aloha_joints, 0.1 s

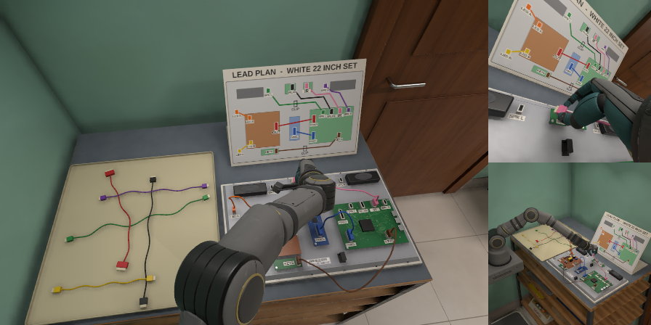R joints 17 54 -29 77 89 31 -71, 600 -300 928, 22 10 -97, 89 -42 16, 6, tips 13 26 104, 14 51 105, 6 38 53. Torso joints 588. Base. Camera 188 -98 1601, 58 -7 -81, -12 -99 0
[0.293, 0.942, -0.502, 1.340, 1.561, 0.533, -1.239, 0.08, 0.013, 0.026, 0.104, 0.014, 0.051, 0.105, 0.006, 0.038, 0.053, 0.588, 0.000, 0.000, 0.000]

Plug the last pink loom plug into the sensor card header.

[0.242, 0.970, -0.558, 1.287, 1.465, 0.465, -1.278, 0.00, 0.015, 0.036, 0.101, 0.015, 0.040, 0.101, 0.006, 0.038, 0.052, 0.588, 0.000, 0.000, 0.000]
